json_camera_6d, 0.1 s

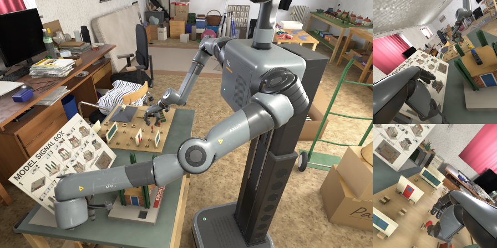R -204 -4 1326, -8 82 57, -99 -14 5, 25, tips 16 26 123, 25 68 125, 6 68 124, -13 40 66. L -338 274 786, -10 65 75, 34 73 -59, 96, tips 17 13 122, 29 -106 123, 6 -107 125, -18 -107 121. Base. Camera 829, 1 -82 -57
{"right": {"position": [-0.204, -0.004, 1.326], "rotation": [-0.122, 0.558, -0.821, -0.989, -0.137, 0.054], "gripper": 0.025, "thumb": [0.016, 0.026, 0.123], "index": [0.025, 0.068, 0.125], "middle": [0.006, 0.068, 0.124], "ring": [-0.013, 0.040, 0.066]}, "left": {"position": [-0.338, 0.274, 0.786], "rotation": [0.934, -0.196, 0.299, 0.342, 0.735, -0.586], "gripper": 0.096, "thumb": [0.017, 0.013, 0.122], "index": [0.029, -0.106, 0.123], "middle": [0.006, -0.107, 0.125], "ring": [-0.018, -0.107, 0.121]}, "base": [0.000, 0.000, 0.000]}

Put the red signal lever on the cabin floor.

{"right": {"position": [-0.206, 0.002, 1.330], "rotation": [-0.131, 0.556, -0.821, -0.989, -0.135, 0.066], "gripper": 0.025, "thumb": [0.016, 0.026, 0.123], "index": [0.025, 0.068, 0.125], "middle": [0.006, 0.068, 0.124], "ring": [-0.013, 0.040, 0.066]}, "left": {"position": [-0.339, 0.274, 0.786], "rotation": [0.934, -0.196, 0.299, 0.342, 0.735, -0.586], "gripper": 0.096, "thumb": [0.017, 0.013, 0.122], "index": [0.029, -0.106, 0.123], "middle": [0.006, -0.107, 0.125], "ring": [-0.018, -0.107, 0.121]}, "base": [0.000, 0.000, 0.000]}
